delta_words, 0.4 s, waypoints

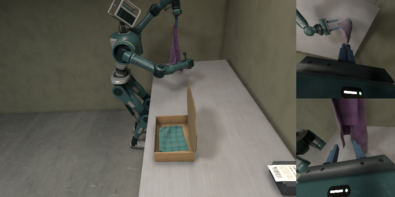R 187 693 1547, -39 35 85, 91 0 42, 44. L 200 366 1618, 1 100 1, -1 -1 100, 2. Base. Camera 828, -6 56 83, 99 11 0

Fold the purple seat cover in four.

R right 0 close 38 L right 0 tipaway 0 close 2 B500500500
